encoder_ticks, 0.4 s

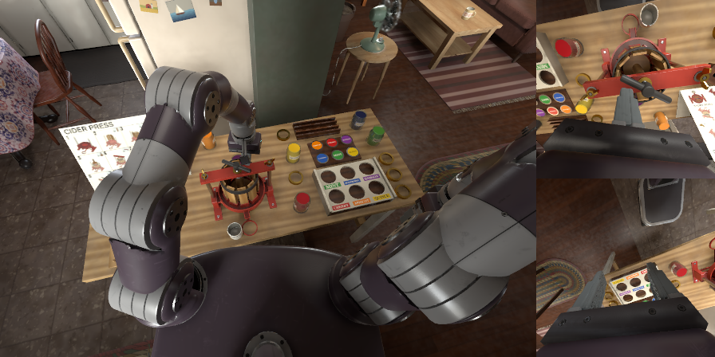R joints 52 -1 30 122 0 29 -53, 226 -403 367, 0 1 -100, 0 100 1, 72. L joints -17 30 31 82 0 36 10, 474 63 292, 1 0 -100, 11 99 0, 0. Torso joints 908. Base. Camera 13 -5 967, 50 0 -87, -1 -100 0
2645,2033,2395,3431,2050,2382,1450,72,1858,2391,2404,2981,2044,2453,2167,0,908,0,0,2048

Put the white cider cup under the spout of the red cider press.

2339,2040,2457,3478,2061,2265,1745,72,1936,2239,2422,3114,2046,2463,2100,0,908,0,0,2048
